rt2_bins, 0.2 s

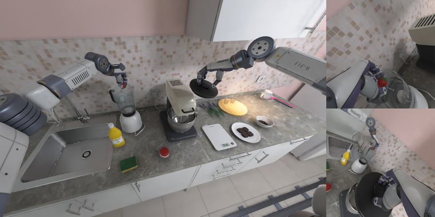R 585 -286 1374, 15 17 -97, 65 72 23, 42, tips 15 18 124, 21 74 125, 5 77 125, -13 69 122, -27 70 110. L 790 148 1297, 12 -5 -99, -94 33 -13, 26, tips 15 -25 124, 21 -67 125, 4 -66 125, -12 -61 122, -28 -63 109. Base. Head -8 40. Camera 135 -13 1627, 76 -11 -64, -14 -99 0

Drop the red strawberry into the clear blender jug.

0 128 128 128 128 128 128 184 128 128 128 128 128 128 128 128 128 128 128 128 128 128 128 128 128 104 128 127 128 224 127 128 128 128 128 128 128 128 128 128 128 128 128 128 128 128 128 128 128 128
